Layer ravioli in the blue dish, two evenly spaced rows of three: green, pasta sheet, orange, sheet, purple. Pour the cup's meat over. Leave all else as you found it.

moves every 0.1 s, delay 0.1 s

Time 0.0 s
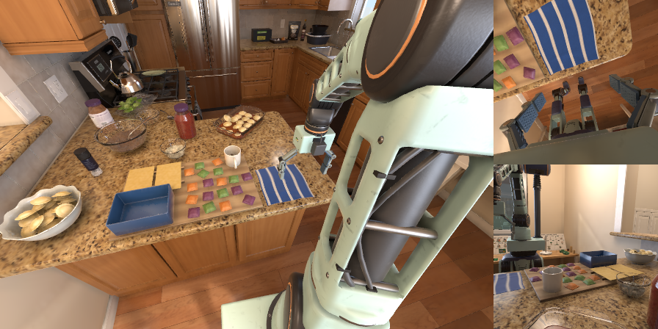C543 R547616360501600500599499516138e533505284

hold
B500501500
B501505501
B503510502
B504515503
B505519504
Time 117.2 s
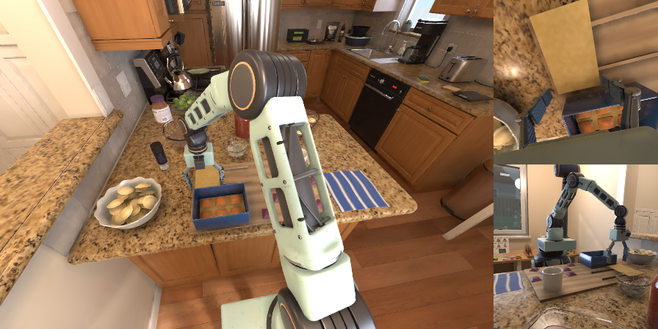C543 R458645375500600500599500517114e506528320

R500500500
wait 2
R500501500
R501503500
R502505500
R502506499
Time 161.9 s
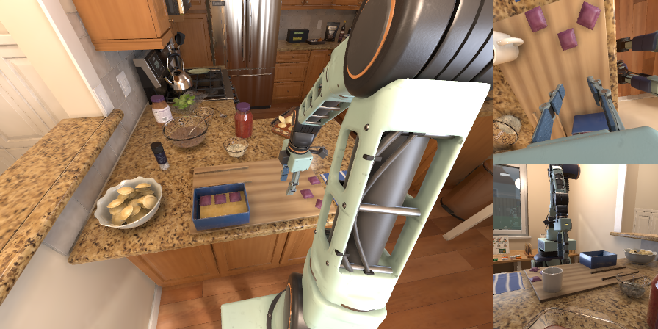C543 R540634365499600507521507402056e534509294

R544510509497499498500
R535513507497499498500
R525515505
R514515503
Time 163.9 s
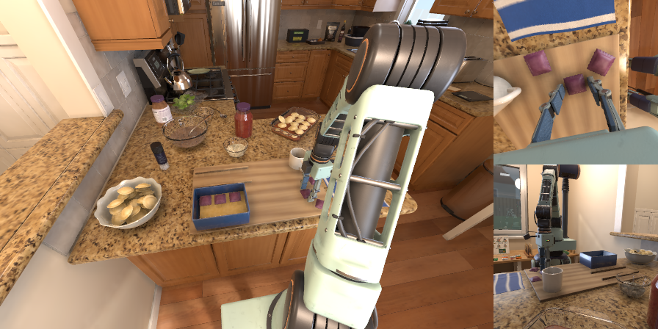C543 R562651370500600500523500403056e545519312

R500501500500500500490
R500501500500500500490
R500501500500500500490
R500501500500500500490
hold
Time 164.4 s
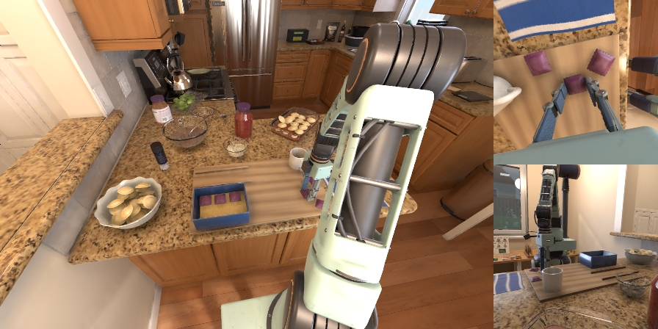C543 R562651370500600500523500403046e545519311

hold
hold
hold
R499490500
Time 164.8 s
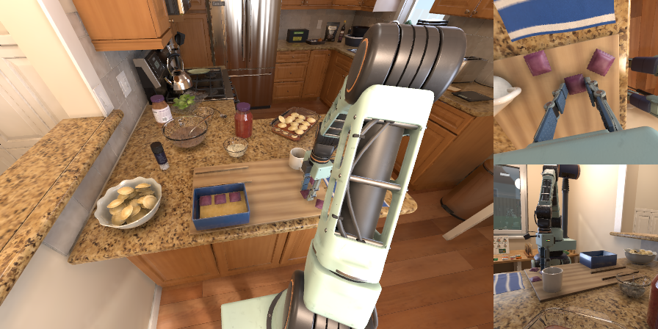C543 R562651370500600500523500403042e544519311

R496479500
R484471497499500500500
R470471493498500500500
R459477490497501499500
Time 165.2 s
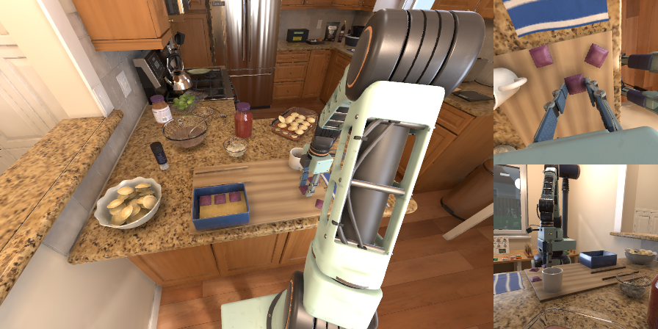C543 R557642369500600499523499403042e541516307

R453484489496501499500
R450488489496501500500
R450488488496501500500
R451488487496501500500
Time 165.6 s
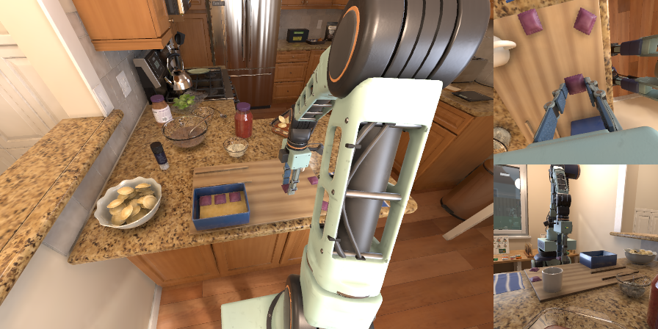C543 R537635364501600495521495402042e533511300

R450487488496501500500
R450488488496501500500e490498495
R450488488496501500500
R450490488496501499500
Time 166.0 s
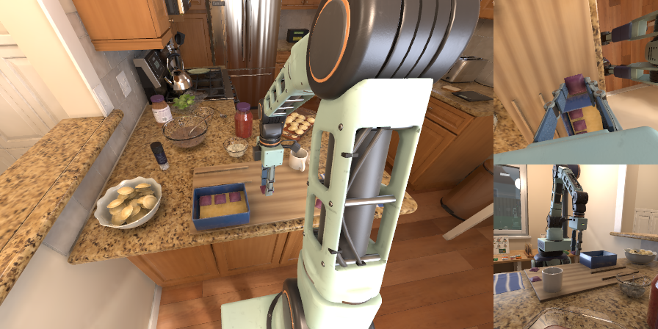C543 R515629359502599489520489403042e526509297

R450492488496501500500
R450494488496501500500
R449495487496501500500
R448496488496501500500
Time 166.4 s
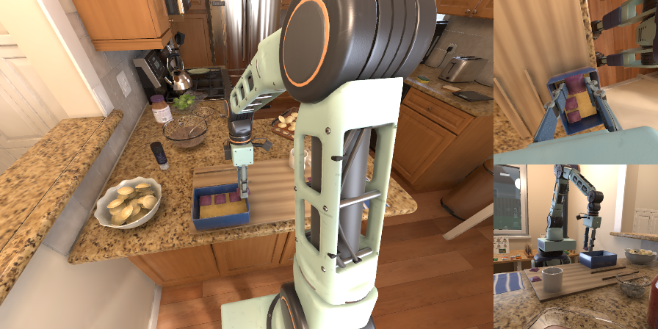C543 R493626354503599484518483403042e520510297

R450496488497501500500
R452496488497501500500
R455497488497501500500
R463503490497501500500
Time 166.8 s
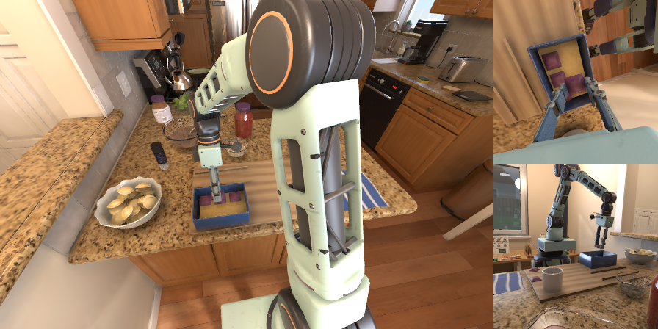C543 R472624349504598479516479404042e513512300

R473509491
R485511493499500500500
R494510495
R499507498
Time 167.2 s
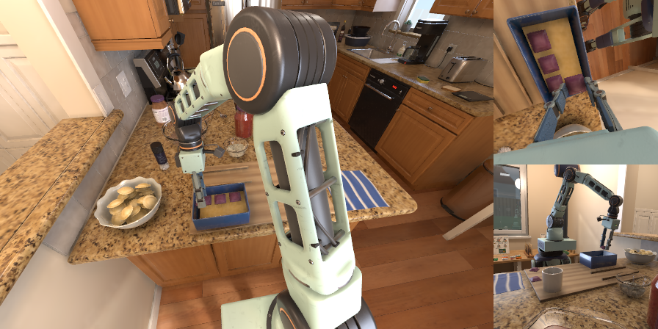C543 R462627345505597477516476404042e507516304

R501503500500500501500
R501500500
hold
hold
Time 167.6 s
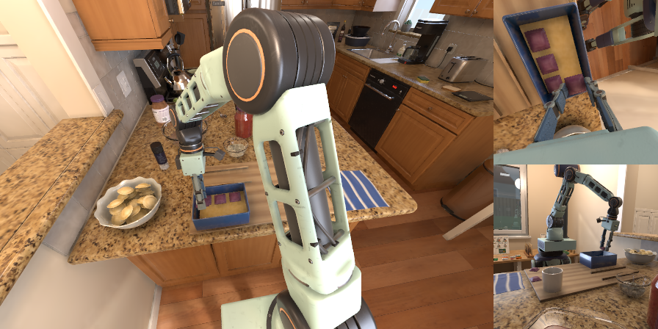C543 R462629345504597477516476404042e507516304

hold
R500508499
R500516498
R500518497
R500516497500501500500
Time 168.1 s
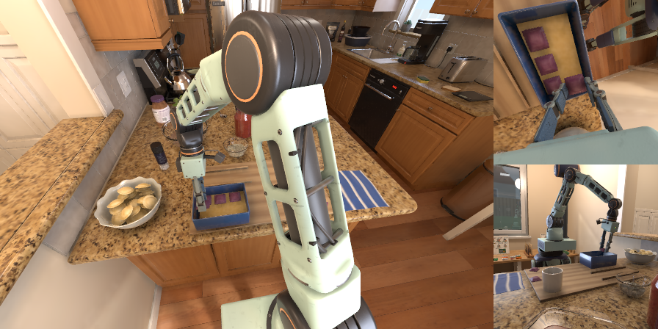C543 R462632344504597477516476404042e506517305

R501513496
R501511497e501503506
R500508498
R500505499500500500505
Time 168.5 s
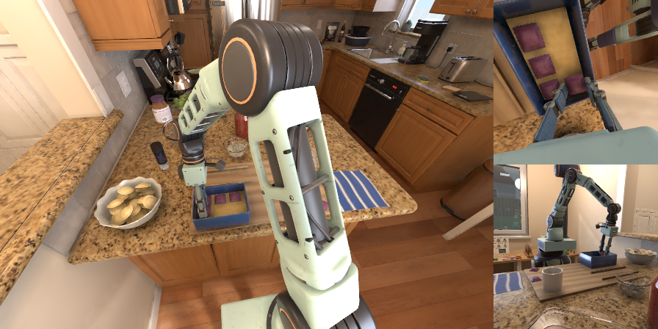C543 R462638343504597476515476404042e505518307

R500503499
hold
hold
hold
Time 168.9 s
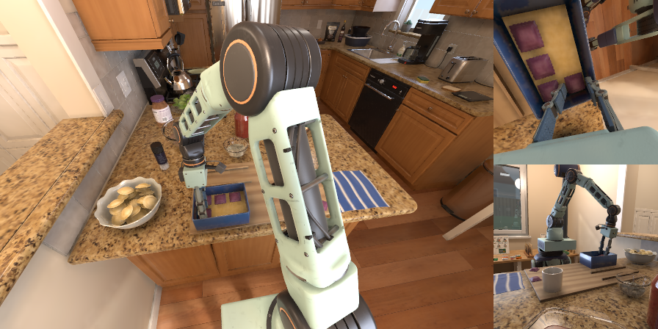C543 R462640342504597476515476404047e505519308

hold
R500488503
R501476506
R507467509500501500500
R517466511501503500500
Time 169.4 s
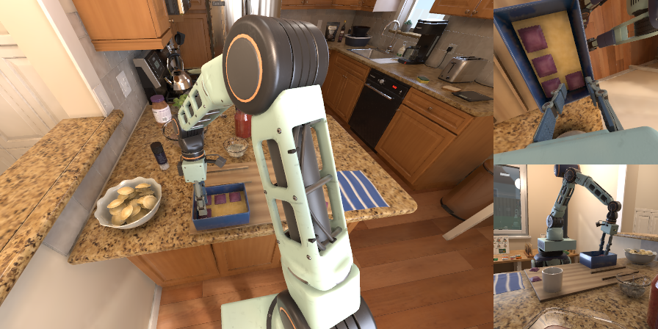C543 R462633344504597477515476404047e506517306

R533477510502505500500
R546492507503507500500
R553501506503508499500
R554503505503508499500
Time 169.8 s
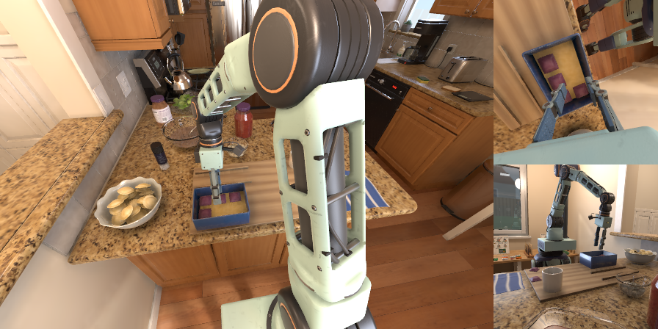C543 R478625348502598480507480402047e514512299

R553503505503508499500
R554503505503508499500
R553503505503508499500
R553504505503508498509
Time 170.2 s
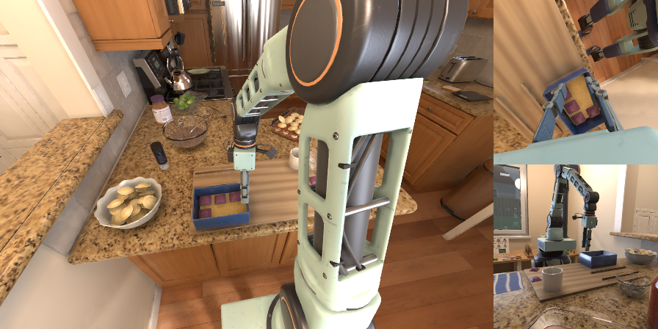C543 R501627350500599484495484401047e521508293

R552506505504508498500
R552508506504508499500
R552509505503508499500
R553509505503508499500
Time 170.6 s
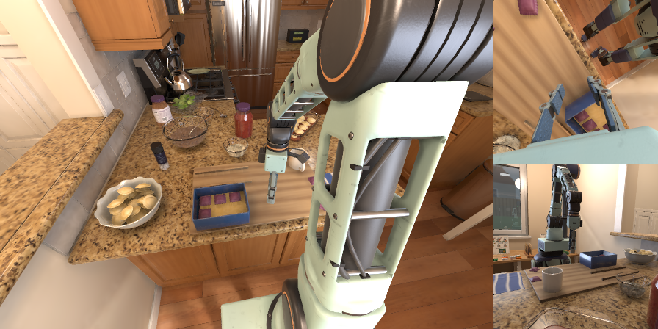C543 R524629352499599489482489402056e526507290

R552509505504508499500
R553509505504508498500
R552509505503508498500
R551509505503508499500
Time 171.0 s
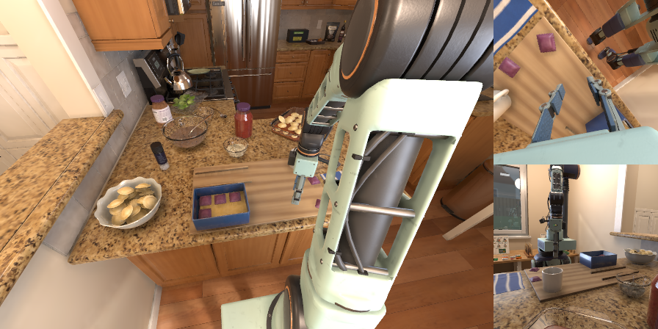C543 R547633354499600494470494405056e532508292

R550509505503507499500
R547509505503507499500e518506509
R537512504503506499500
R528516502502504499500
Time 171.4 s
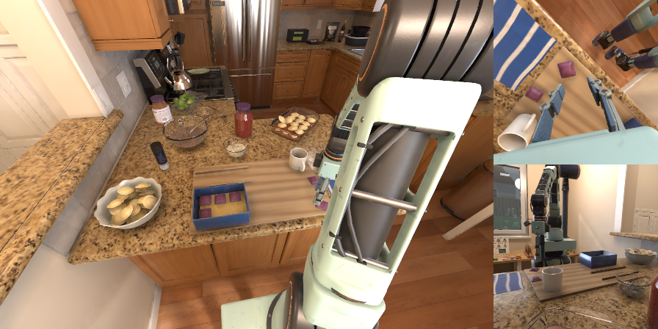C543 R568637356499600498460498408056e539510297

R515515501501502499500
R505512501501501499500
R501507500
hold
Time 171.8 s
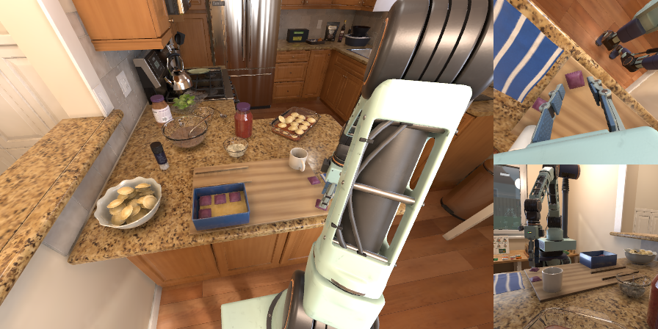C543 R573643356500600500457500410056e543513301

hold
hold
R500506500
R500511500
R500513500
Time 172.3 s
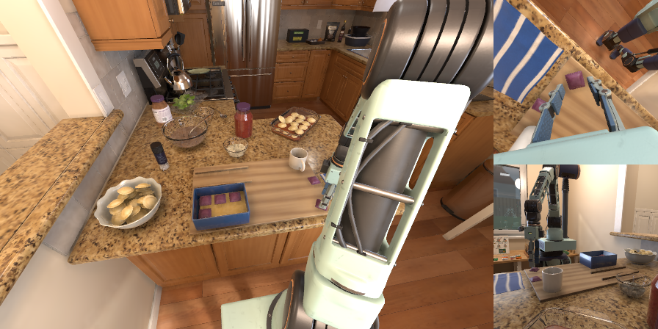C543 R574644357500600500457500410056e543513302

R500511500
R500510500
R500508500
R499506500
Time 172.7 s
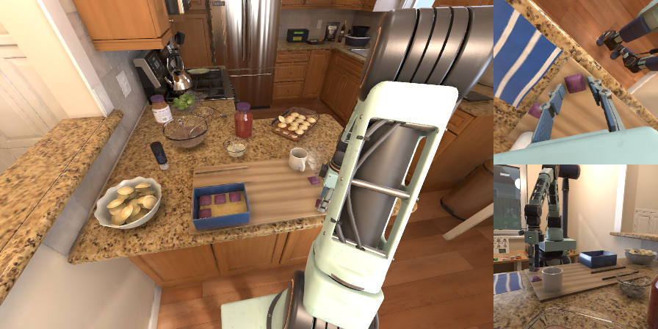C543 R574649357500600500457500410056e544515305

R500504500
R500502500
hold
hold
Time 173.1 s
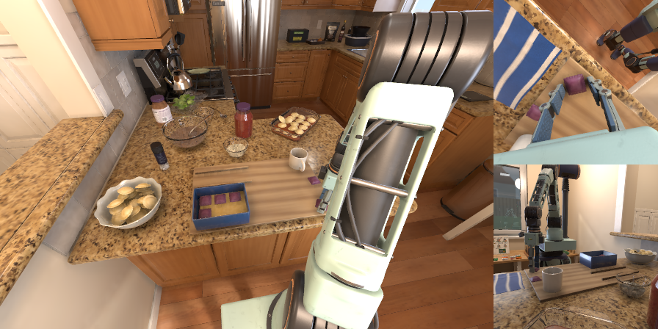C543 R574651357500600500457500410056e545516306

R500501500500500500490
R500501500500500500490
R500501500500500500485
hold
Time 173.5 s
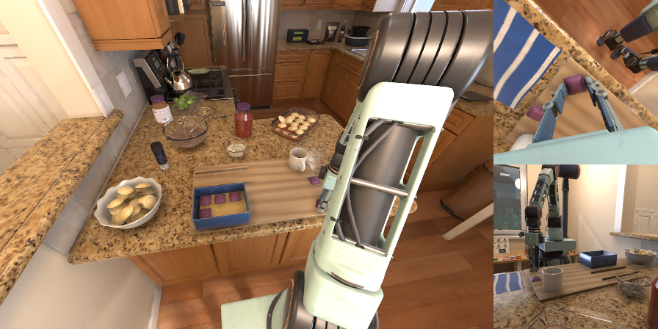C543 R573651357500600500457501410044e545516306

hold
hold
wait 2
R499489500
R496477500499499500500
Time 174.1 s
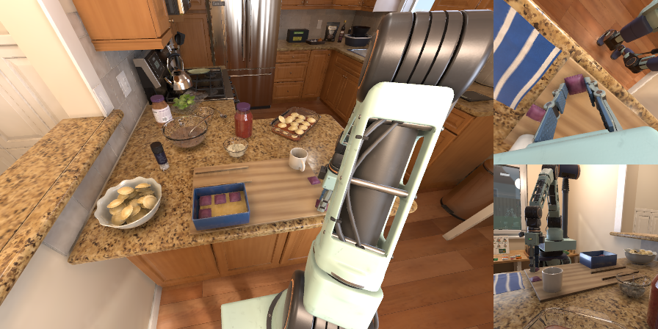C543 R573651357500600500457501410042e545516306

R482471499499497500500
R466472498498494501500
R454478496496492501500
R449485496496491500500
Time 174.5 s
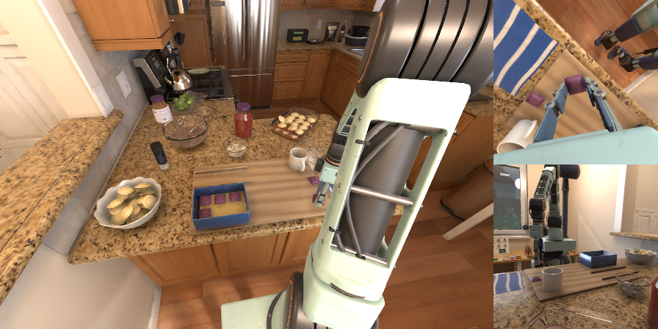C543 R566640356500600499462499408042e539511299

R446489496496490500500
R446489496495491501500
R446488495495491502500
R446488496496490502500
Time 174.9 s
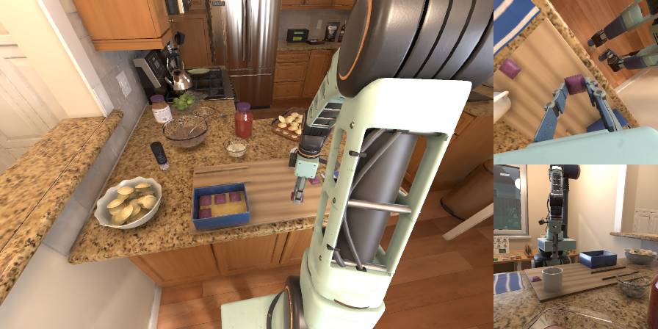C543 R543634354501600493475493403042e531508294

R446488496496491501500
R447489496496491501500
R446490495496491501500
R446490495496490502500
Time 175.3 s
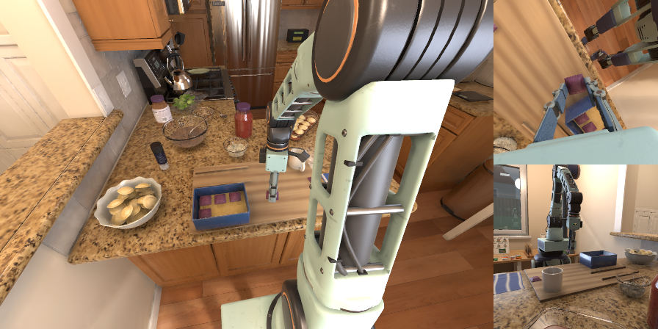C543 R520629352501599487489487401042e525508292

R446492496496490502500e491504510
R446494496496491501500
R448494496496491501500
R451496495496492501500
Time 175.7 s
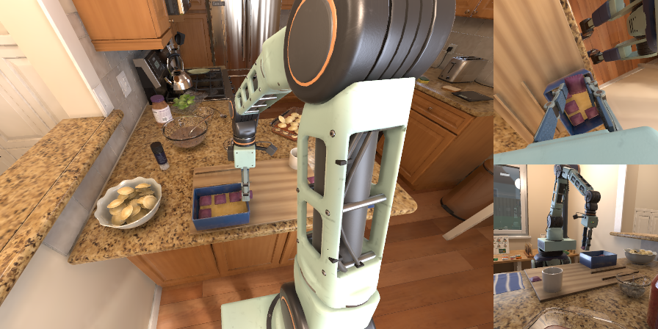C543 R496625350503598481503481402042e520509295

R459501495497493501500
R468506495497494501500
R482510495
R493512496
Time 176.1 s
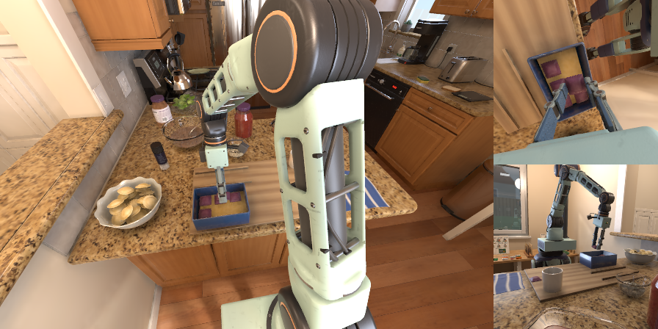C543 R478626348505597477514476404042e514513301

R499507498500500501500
hold
hold
hold
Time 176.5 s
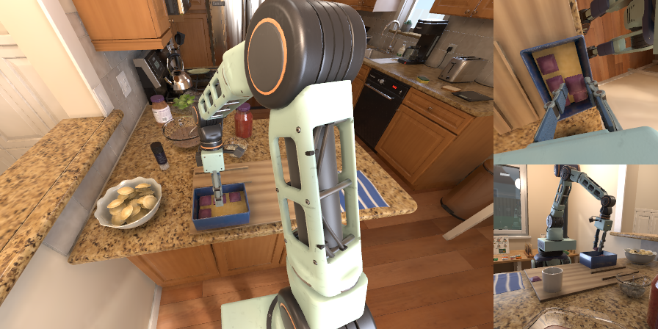C543 R476629347504597476515476404042e512514303

R500508498
R500516496
R500518496
R500516496
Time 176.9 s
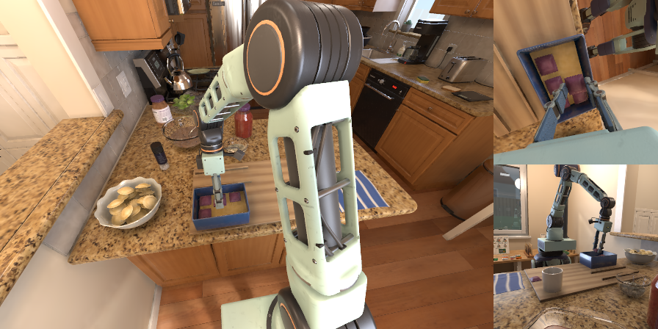C543 R476632347504597476515476404042e512514304

R500513497
R501511497
R501508498
R500506499500500500505
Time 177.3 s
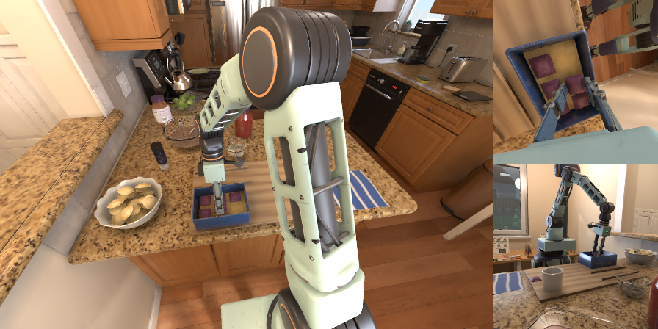C543 R476638345504597476515476404042e511516306

R500503500
hold
hold
hold
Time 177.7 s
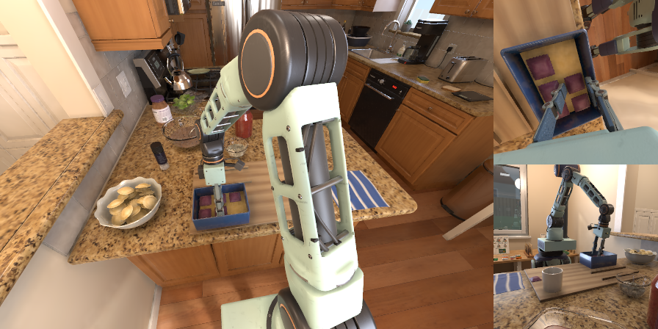C543 R476640345504597476515476404047e511516306

hold
R499488503
R500475507
R508466512501499500500
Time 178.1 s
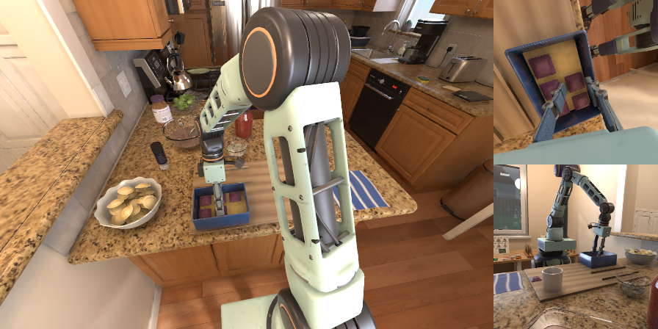C543 R476636346504597476515476404047e511516306

R519466517502499501500
R534479520502499501500
R546496521503499501500
R550505522503499500500
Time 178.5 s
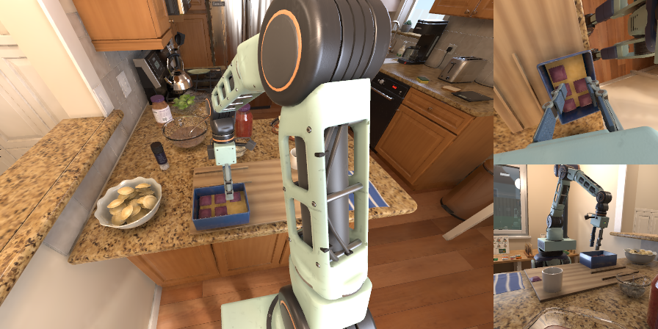C543 R487625353503598479517479404047e516512301

R552505521503499500500
R551506521504498500500
R551507521504498500500
R551508521504499501500
